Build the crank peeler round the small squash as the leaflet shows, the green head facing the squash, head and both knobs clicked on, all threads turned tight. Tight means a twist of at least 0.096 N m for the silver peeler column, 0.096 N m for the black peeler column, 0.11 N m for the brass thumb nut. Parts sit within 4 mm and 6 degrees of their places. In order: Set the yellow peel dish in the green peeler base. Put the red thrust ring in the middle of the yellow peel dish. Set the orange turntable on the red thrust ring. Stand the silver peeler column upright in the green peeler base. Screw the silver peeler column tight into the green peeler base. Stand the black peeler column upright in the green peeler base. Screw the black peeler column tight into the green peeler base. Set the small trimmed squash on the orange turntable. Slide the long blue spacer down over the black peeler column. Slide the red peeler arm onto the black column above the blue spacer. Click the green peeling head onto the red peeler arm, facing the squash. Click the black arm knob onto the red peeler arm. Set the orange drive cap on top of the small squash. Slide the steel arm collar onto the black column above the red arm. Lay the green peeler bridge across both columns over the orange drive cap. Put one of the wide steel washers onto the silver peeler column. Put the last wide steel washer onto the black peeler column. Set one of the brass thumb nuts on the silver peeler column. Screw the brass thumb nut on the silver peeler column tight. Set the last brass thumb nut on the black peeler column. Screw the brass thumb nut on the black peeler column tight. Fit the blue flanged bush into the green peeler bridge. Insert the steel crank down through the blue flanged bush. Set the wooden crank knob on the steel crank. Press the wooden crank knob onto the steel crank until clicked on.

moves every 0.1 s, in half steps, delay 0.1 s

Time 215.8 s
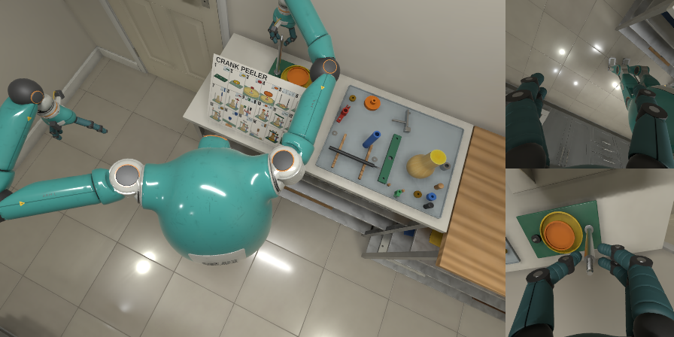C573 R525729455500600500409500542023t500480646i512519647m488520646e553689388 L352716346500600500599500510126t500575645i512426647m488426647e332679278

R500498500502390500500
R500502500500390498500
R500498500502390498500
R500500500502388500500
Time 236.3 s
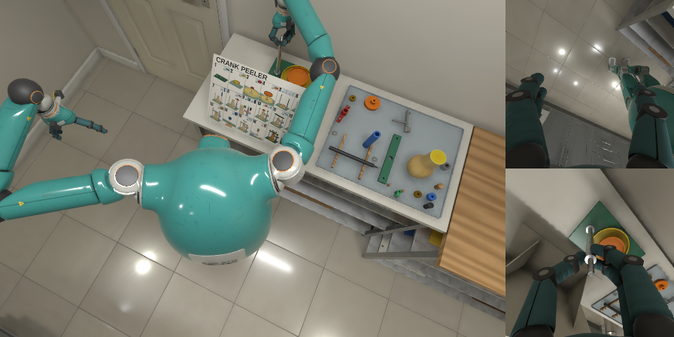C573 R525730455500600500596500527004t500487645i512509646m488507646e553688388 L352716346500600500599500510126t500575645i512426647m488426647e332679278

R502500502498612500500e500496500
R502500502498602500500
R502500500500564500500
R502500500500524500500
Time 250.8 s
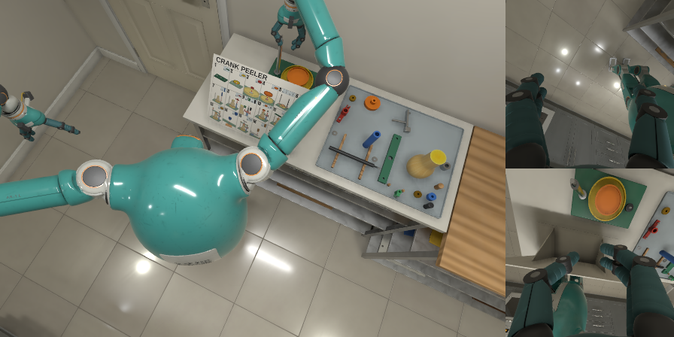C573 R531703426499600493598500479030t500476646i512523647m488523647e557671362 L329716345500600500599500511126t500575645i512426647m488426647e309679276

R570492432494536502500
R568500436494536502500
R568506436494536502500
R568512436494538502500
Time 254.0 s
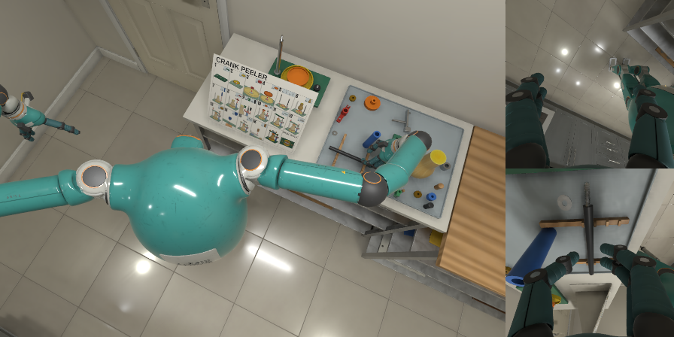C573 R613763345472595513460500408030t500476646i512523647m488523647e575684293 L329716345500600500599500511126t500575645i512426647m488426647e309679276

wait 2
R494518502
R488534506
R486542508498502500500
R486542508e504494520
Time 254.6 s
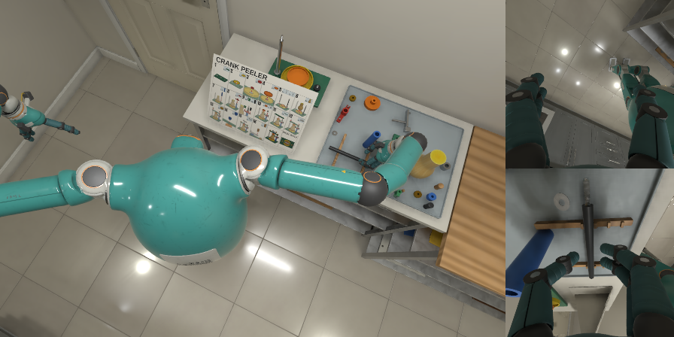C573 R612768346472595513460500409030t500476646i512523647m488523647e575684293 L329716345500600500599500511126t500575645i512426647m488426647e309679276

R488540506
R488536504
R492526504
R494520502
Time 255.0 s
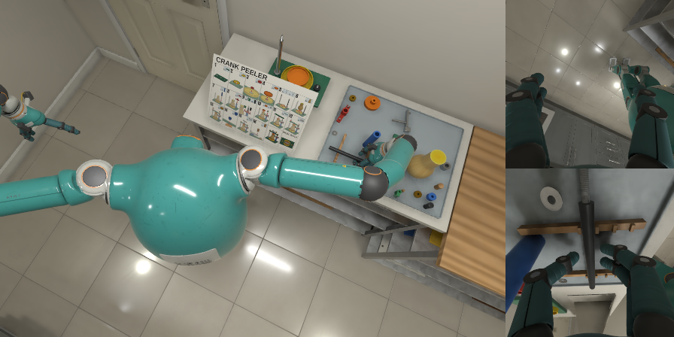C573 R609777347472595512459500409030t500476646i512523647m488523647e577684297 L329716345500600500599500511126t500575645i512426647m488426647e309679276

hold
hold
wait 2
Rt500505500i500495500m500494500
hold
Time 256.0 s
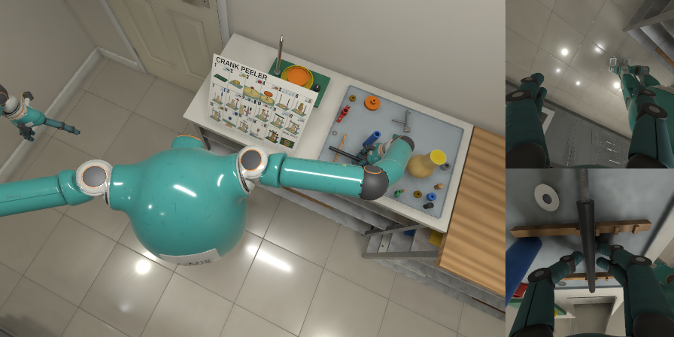C573 R609778347472595512459500409017t500483646i512517647m488516647e577685297 L329716345500600500599500511126t500575645i512426647m488426647e309679276

Rt500505500i500494500m500497500
Rt500500499i500494500m500499500
Rt500506498i500496499m500494498
Rt500516493i500489495m500486494
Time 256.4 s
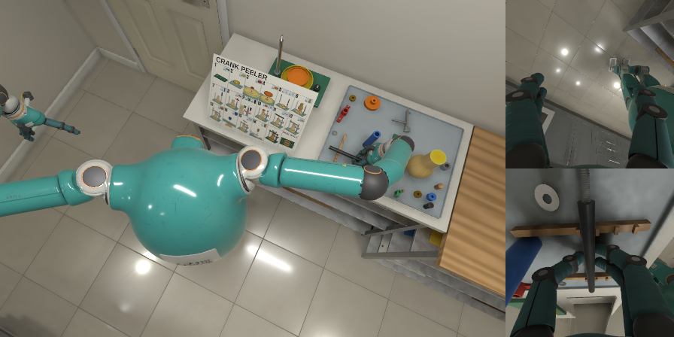C573 R609778347472595512459500409012t500484646i512513648m488514648e577685297 L329716345500600500599500511126t500575645i512426647m488426647e309679276

Rt500526487i500483491m500479490
Rt500528484i500480490m500477489
R500488502
R500466502t500527485
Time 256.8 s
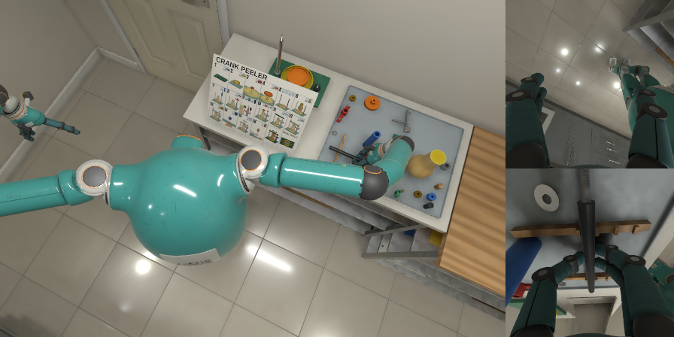C573 R609778347472595512459500409009t500486645i512511646m488512647e577685297 L329716345500600500599500511126t500575645i512426647m488426647e309679276

R498442500
R498426500
R500426500
R498438502
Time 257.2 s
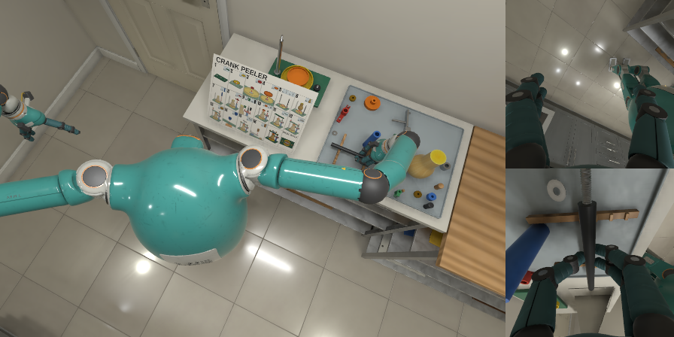C573 R608767347472595512459500409008t500487645i512511646m488513647e575681293 L329716345500600500599500511126t500575645i512426647m488426647e309679276

R498454502
R500470500
R500484500
hold
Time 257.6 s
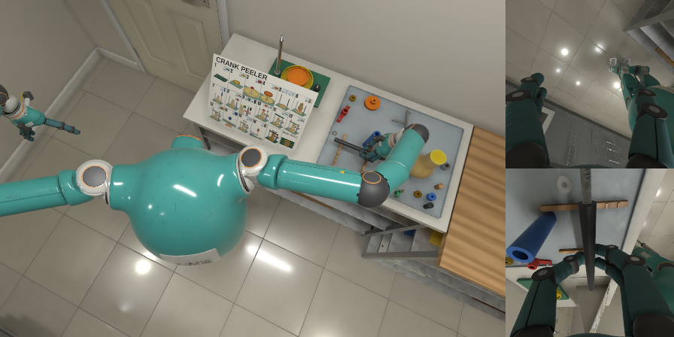C573 R608756348472595512459500409008t500487645i512511646m488513647e573678291 L329716345500600500599500511126t500575645i512426647m488426647e309679276

R500498500
hold
hold
B499497500
B496491501
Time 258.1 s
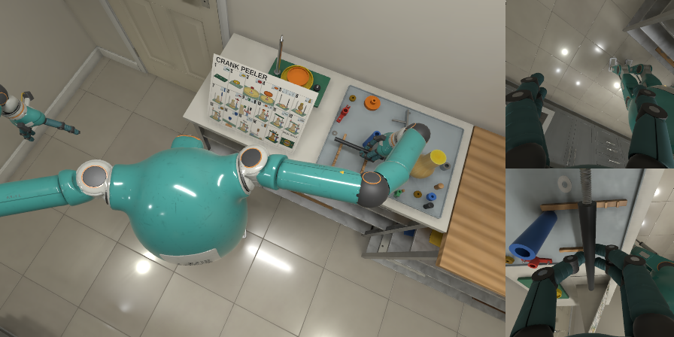C573 R608756348472595512459500409008t500487645i512511646m488513647e573678291 L329716345500600500599500511126t500575645i512426647m488426647e309679276

B492483501
B490479501
B491481501
B494488501
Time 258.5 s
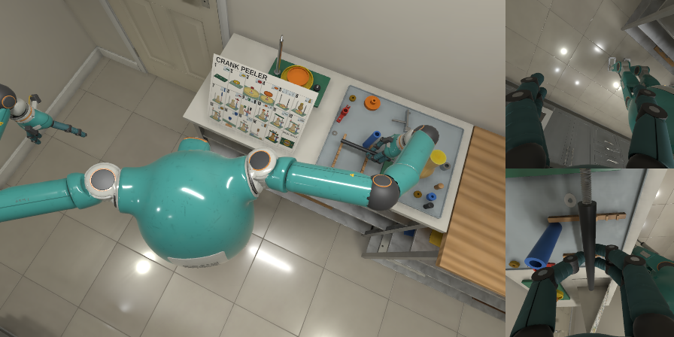C573 R616756345472595512459500409008t500487645i512511646m488513647e579678289 L336715342500600500599500511126t500575645i512426647m488426647e316679274

hold
hold
hold
hold
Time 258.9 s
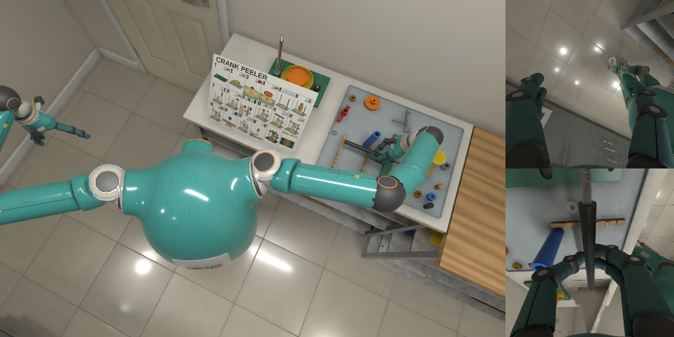C573 R617755345472595512459500409008t500487645i512511646m488513647e583678288 L338716341500600500599500512126t500575645i512426647m488426647e319679272

hold
hold
hold
hold
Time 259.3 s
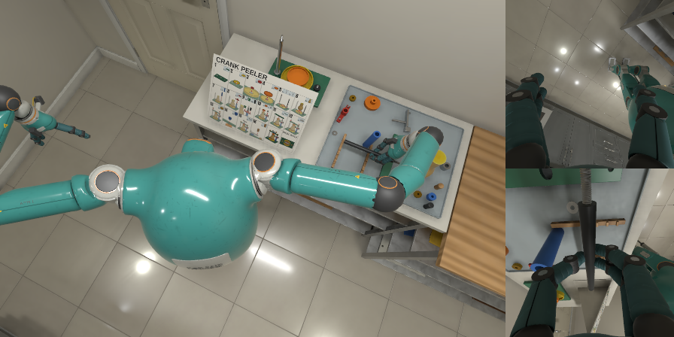C573 R618756345472595512459500409008t500487645i512511646m488513647e583678288 L338716341500600500599500511126t500575645i512426647m488426647e319679273

hold
hold
R496490506498494496500
R492480512496486492500
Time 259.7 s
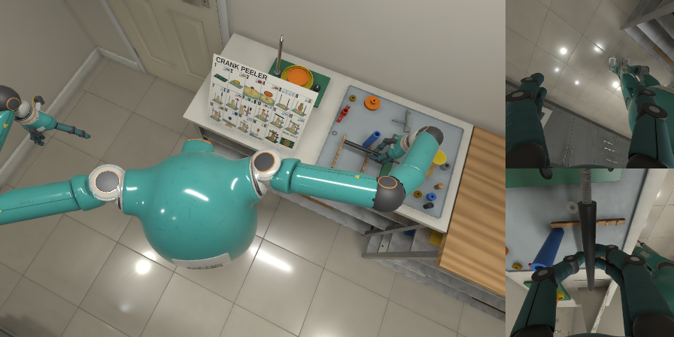C573 R618756345472595512460500409008t500487645i512511646m488513647e583678288 L338716341500600500599500511126t500575645i512426647m488426647e319679273

R488472520496478488500
R484468528496472484500
R482466534496470480500
R478468536496470480500
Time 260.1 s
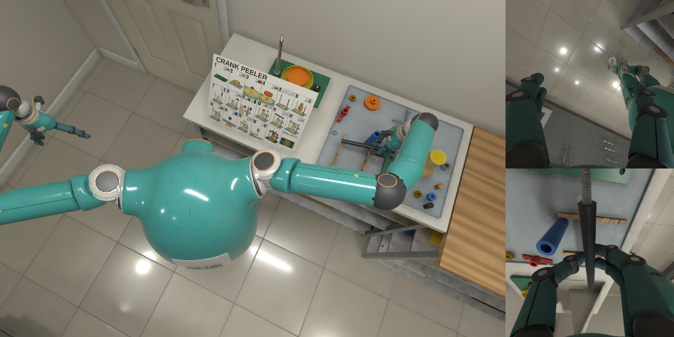C573 R615749350481598505477500403008t500487645i512511646m488513647e582675289 L338716341500600500599500511126t500575645i512426647m488426647e319679273

R476470540496470480500
R476472542498468480500
R476478542500468480500
R476482538500468480500
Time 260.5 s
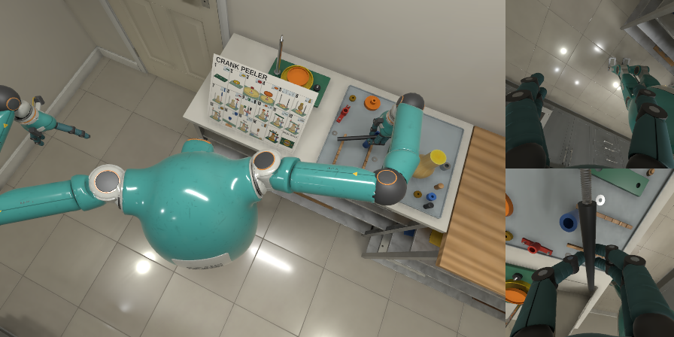C573 R610743359496600500500500400008t500487645i512511646m488513647e581673292 L338716341500600500599500511126t500575645i512426647m488426647e319679273

R478486536502470480500
R480488534504468480500t500526486i500480490m500477489e502504502
R480490534506468482500
R480490534506470482500
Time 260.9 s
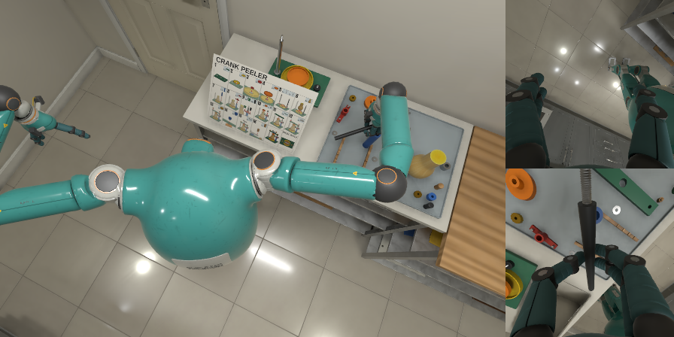C573 R606740368513599503527500404008t500487645i512511646m488512647e582672293 L338716341500600500599500511126t500575645i512426647m488426647e319679273

R480492534508470482500
R478494536508468482500
R478494538510468482500
R478496538510468482500
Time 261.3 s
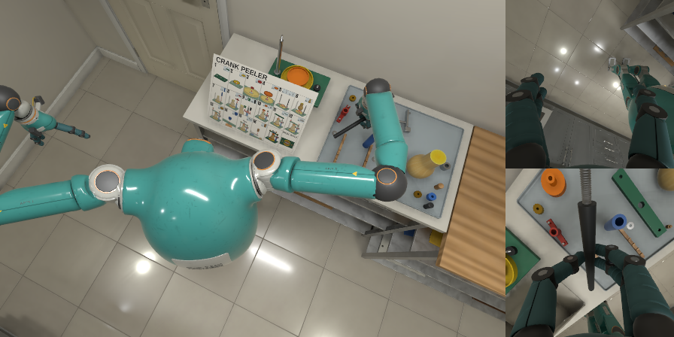C573 R602739375524596512546500411008t500487645i512511646m488512647e582672294 L338716341500600500599500511126t500575645i512426647m488426647e319679273

R476498538512468482500
R476498540512470484500
R478498542514470486500
R476500542516468486500
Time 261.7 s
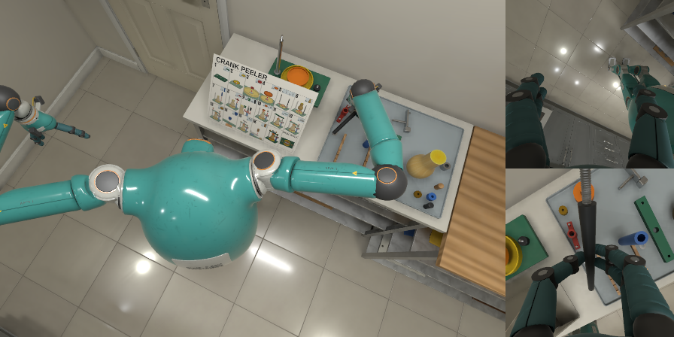C573 R596738385532590529568500427008t500487645i512511646m488512647e582672295 L338716341500600500599500511126t500575645i512426647m488426647e319679273

R476502542516468486500e504508500
R476500542516468486500e506510502
R476500542516468488500
R478500542518470490500
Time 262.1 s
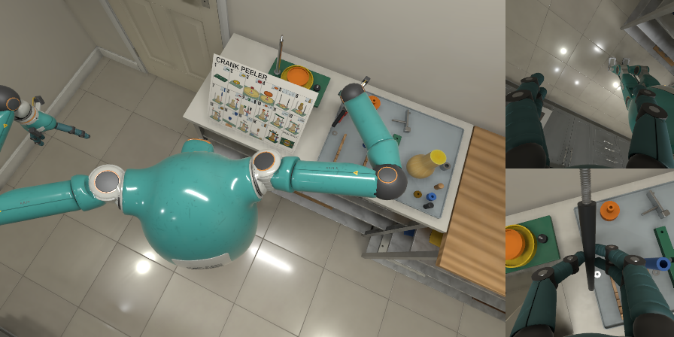C573 R592738394532583545582500443008t500487645i512511646m488512647e583673295 L338716341500600500599500511126t500575645i512426647m488426647e319679272

R478502542518470490500
R478500542518468492500
R478500542520468492500
R480500542520470494500
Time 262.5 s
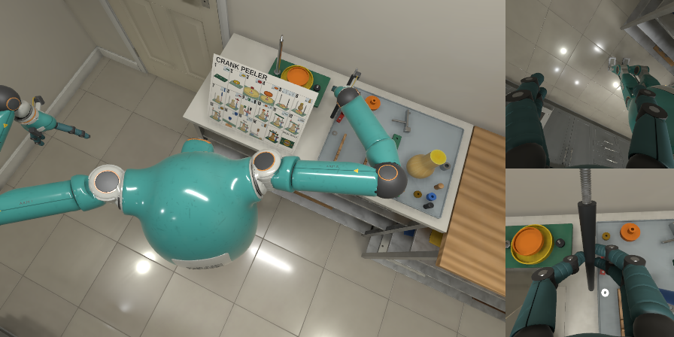C573 R587738404524574562593500464008t500487645i512511646m488512647e583674296 L338716341500600500599500511126t500575645i512426647m488426647e319679273

R478500542520468494500
R480500542522468496500
R480500544522468498500
R480500544520470498500
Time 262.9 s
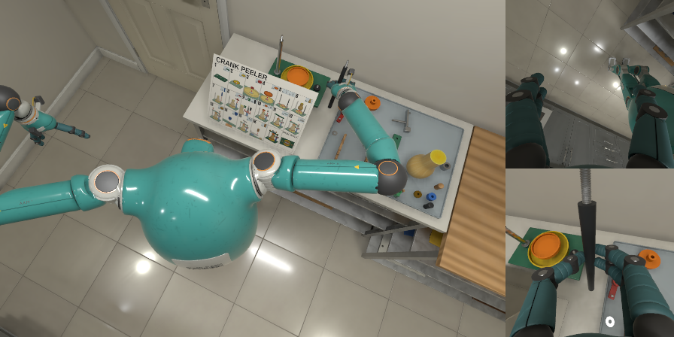C573 R582738414510563577599500488008t500487645i512511646m488512647e584675299 L338716341500600500599500511126t500575645i512426647m488426647e319679272

R480500544520470500500
R480500544522468500500
R482500544522470502500
R480500544520470502500
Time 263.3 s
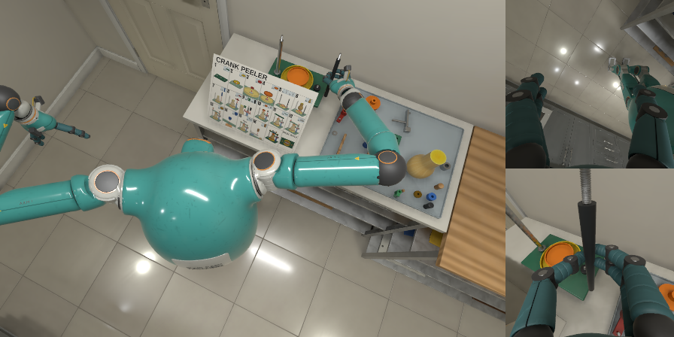C573 R577739424490550586599500512008t500487645i512511646m488512647e585676305 L338716341500600500599500511126t500575645i512426647m488426647e319679272

R480500542520470504500
R482500538518472506500
R486498532514478506500
R490500524510484504500
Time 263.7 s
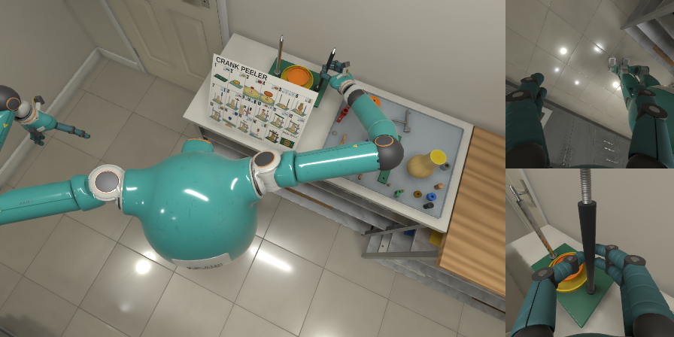C573 R572739433468536588594500534008t500487645i512511646m488512647e586679318 L338716341500600500599500511126t500575645i512426647m488426647e319679272

R494498514508490502500
R496498508504494500500
R496498506502496500500
R498500504502498500500
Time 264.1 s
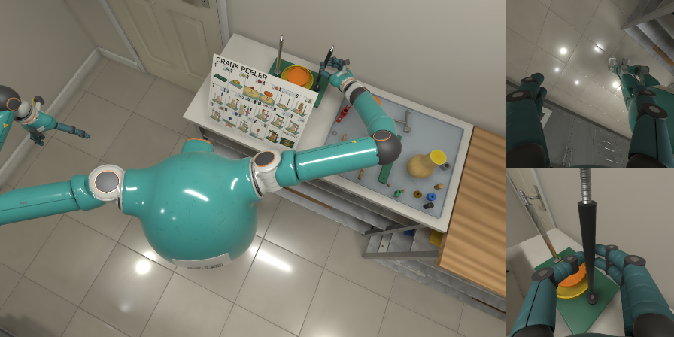C573 R570738436463533587592500540008t500487645i512511646m488512647e586680321 L338716341500600500599500511126t500575645i512426647m488426647e319679272

R500500504502498500500
R498500504502498502500
R498500504502498502500
R498500504502498500500
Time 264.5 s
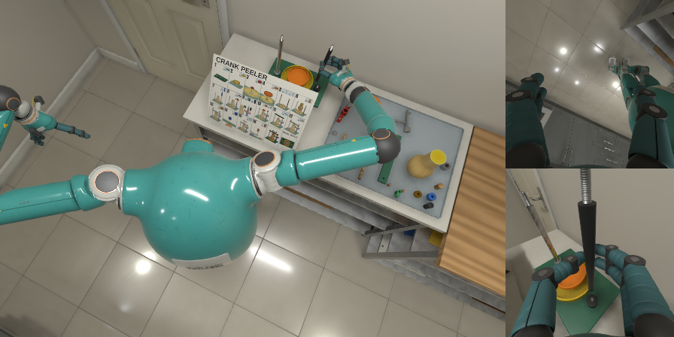C573 R570739437461531587591500541008t500487645i512511646m488512647e586681323 L338716341500600500599500512126t500575645i512426647m488426647e319679272

hold
R500498500500498500500
R500498500
R500500500
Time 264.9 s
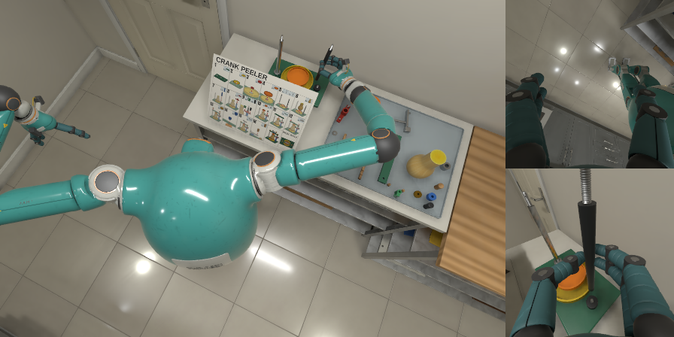C573 R570738437460531586591500542008t500487645i512511646m488512647e586681323 L338716341500600500599500511126t500575645i512426647m488426647e319679272

hold
hold
hold
R504506486498500496500
R508512474494500494500
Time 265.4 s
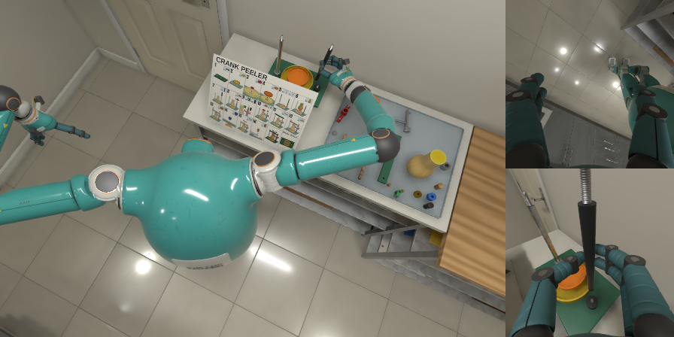C573 R570739436460532586591499542008t500487645i512511646m488512647e586681322 L338716341500600500599500511126t500575645i512426647m488426647e319679273

R508516478
R504516492498500498500
R500512500
R500506500
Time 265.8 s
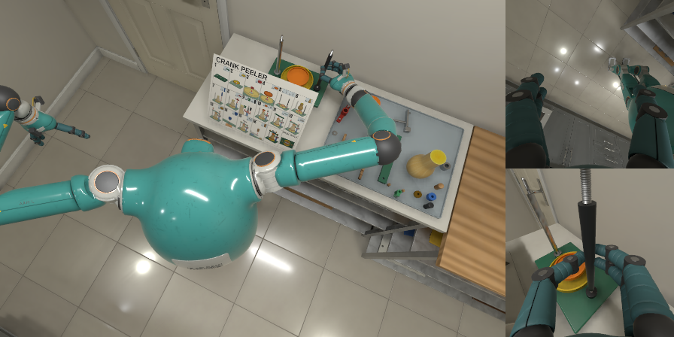C573 R571742433461535585591498542008t500487645i512511646m488512647e586680321 L338716341500600500599500511126t500575645i512426647m488426647e319679272

hold
hold
hold
hold
R498502502
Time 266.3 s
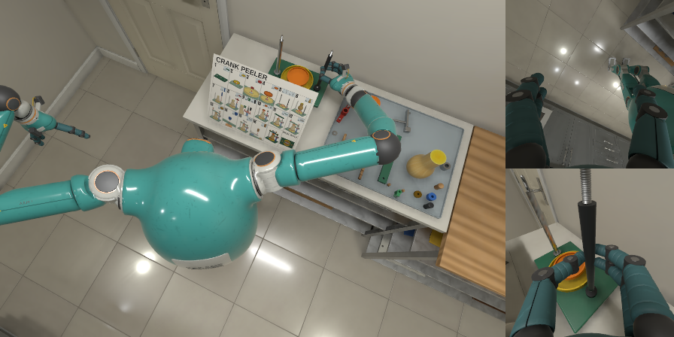C573 R571743433461535585591498542008t500487645i512511646m488512647e587680321 L338716341500600500599500511126t500575645i512426647m488426647e319679272

R498504500
R500504500t500525487i500479489
R500504500
R500506500
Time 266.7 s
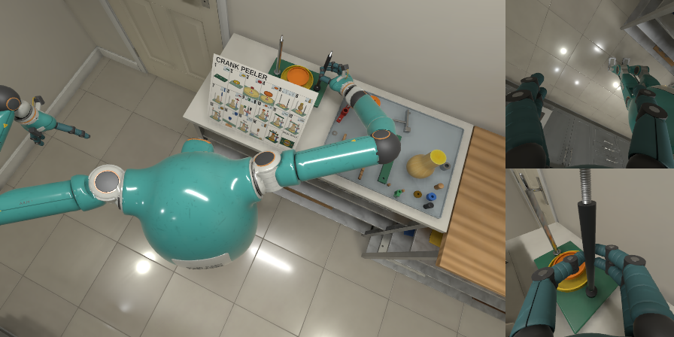C573 R571743433461535585591498542008t500486645i512511646m488512647e587681322 L338716341500600500599500511126t500575645i512426647m488426647e319679273

R500508500
R500508500
R500506500
R500506500
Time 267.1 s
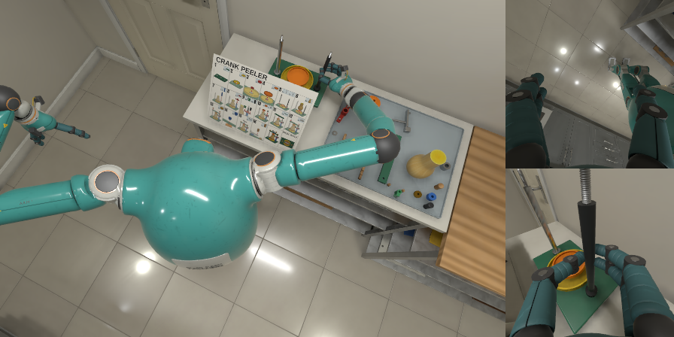C573 R571745433461535585591498542008t500486645i512511646m488512647e587681323 L338716341500600500599500511126t500575645i512426647m488426647e319679272

hold
R500498498
hold
hold
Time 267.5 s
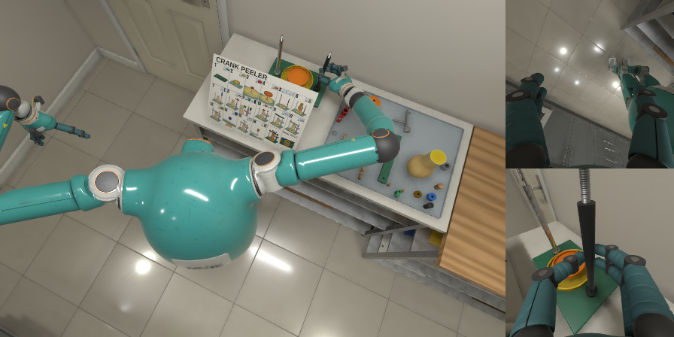C573 R571745433461535585591498542009t500486645i512511646m488512647e587681323 L338716341500600500599500512126t500575645i512426647m488426647e319679273

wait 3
Rt500515494i500488495m500487495
Rt500501500i500499500m500499500
Rt500499500i500501500m500501500
Rt500498500i500502500m500502500
R500500500t500497499i500503499m500503499
Rt500493499i500507499m500508499
Ri500508500
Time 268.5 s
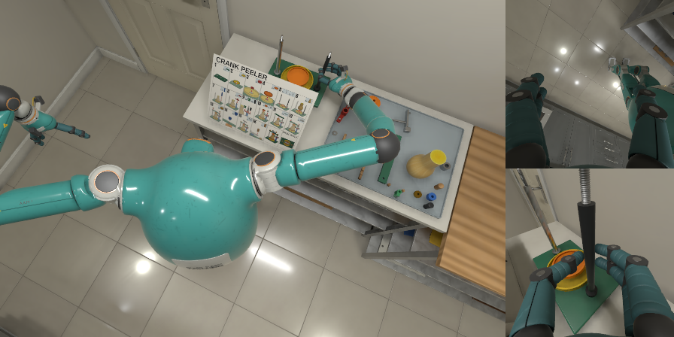C573 R571745433461535585591498542016t500483645i512515646m488516647e587681323 L338716341500600500599500511126t500575645i512426647m488426647e319679272

Rt500496500i500506500m500505500
hold
Ri500501500
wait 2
R504496492
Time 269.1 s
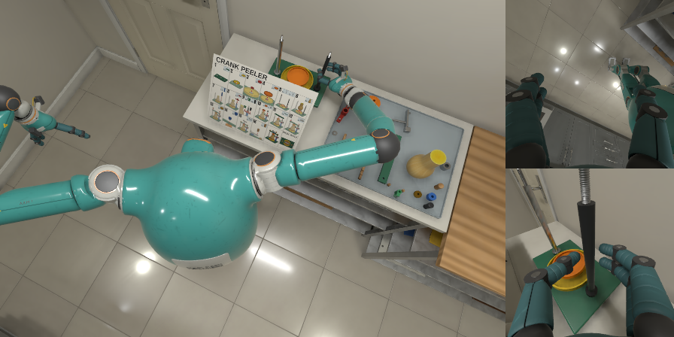C573 R571745433461535585591498542027t500477645i512521646m488521646e587681323 L338716341500600500599500511126t500575645i512426647m488426647e319679273

R512490476
R516486462
R518484458
R516484464
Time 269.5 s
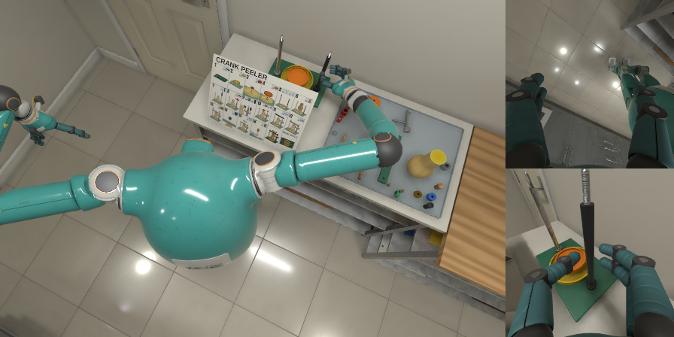C573 R573743427461535585591498542027t500477645i512521646m488521646e586679319 L338716341500600500599500511126t500575645i512426647m488426647e319679273

R512490474
R508494486
R504498494
hold
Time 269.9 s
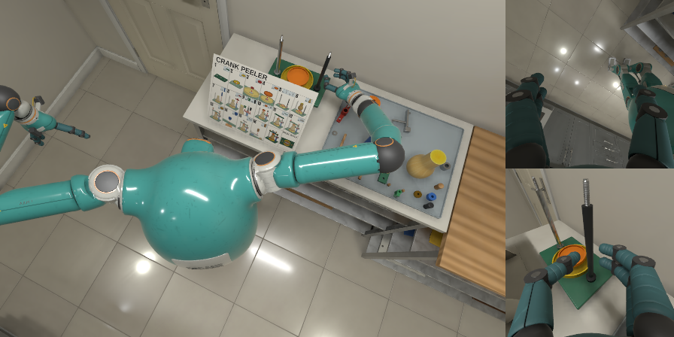C573 R576741422461535585591498542027t500477645i512521646m488521646e586676314 L338716341500600500599500511126t500575645i512426647m488426647e319679273

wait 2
B500499500
B498494500
B496487500
B494479500
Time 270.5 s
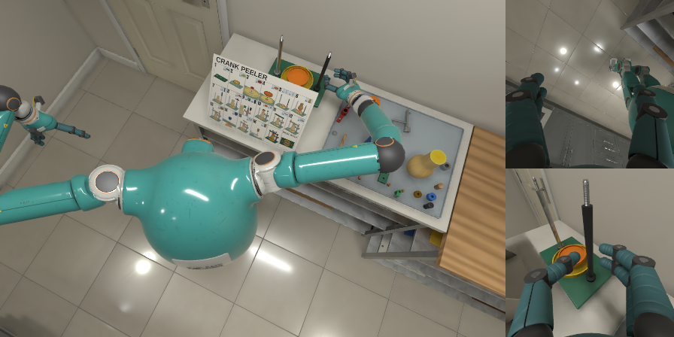C573 R576741422461535585591498542027t500477645i512521646m488521646e587676314 L338716341500600500599500511126t500575645i512426647m488426647e320679272

B493474499
B492470499
B491467499
B491467500
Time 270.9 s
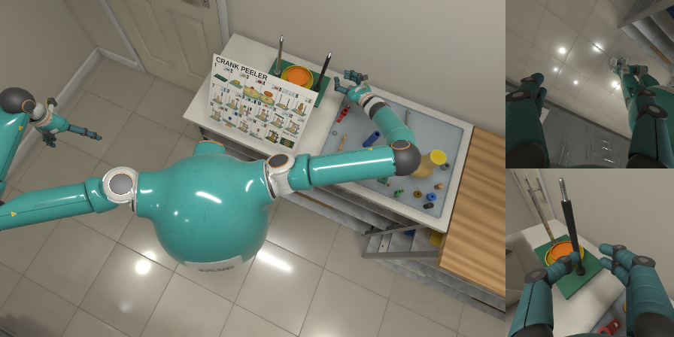C573 R588741420461535585591498542027t500477645i512521646m488521646e597676312 L350716339500600500599500511126t500575645i512426647m488426647e331679271

B491469500
B492472500
B494477499
B496483499
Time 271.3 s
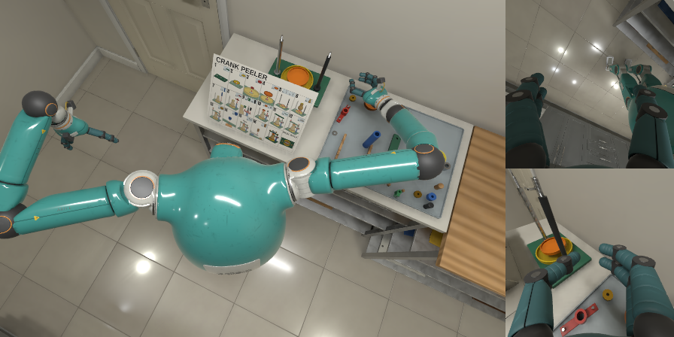C573 R603741418461535585591498542027t500477645i512521646m488521646e612676309 L364716337500600500599500511126t500575645i512426647m488426647e345679269

B497490500
hold
hold
hold
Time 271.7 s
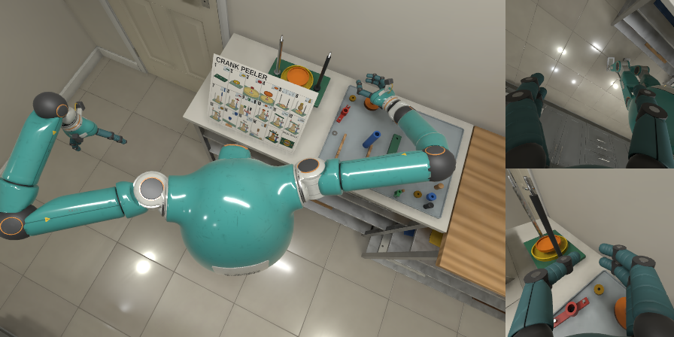C573 R608741417461535585591498542027t500477645i512521646m488521646e617676309 L370716336500600500599500511126t500575645i512426647m488426647e350679268

hold
hold
hold
hold
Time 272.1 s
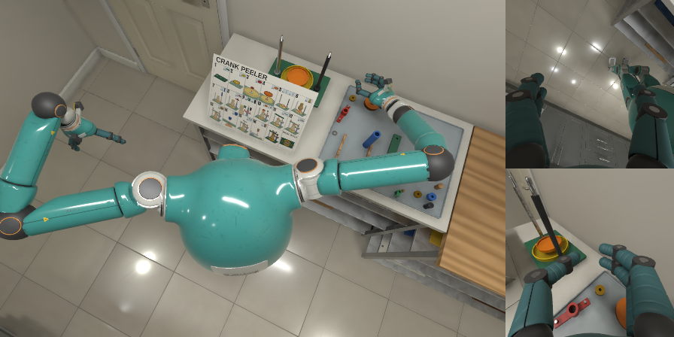C573 R607741417461535585591498542027t500477645i512521646m488521646e617676309 L369716336500600500599500511126t500575645i512426647m488426647e350679268

hold
hold
hold
R498498498500496500500
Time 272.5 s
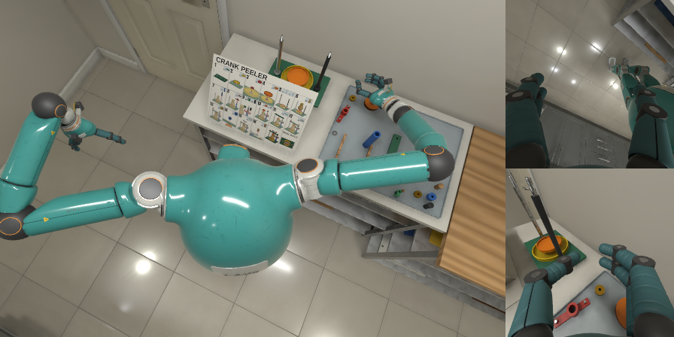C573 R607741417461535585591498542027t500477645i512521646m488521646e617676309 L369716336500600500599500511126t500575645i512426647m488426647e350679268

R494496496498490498500t500505499i500496499m500496499
R492494494496486498500t500502500i500498500m500498500
R490492492496482498500t500506498i500495499m500495499
R486490488496474496500t500499501i500501501m500501501
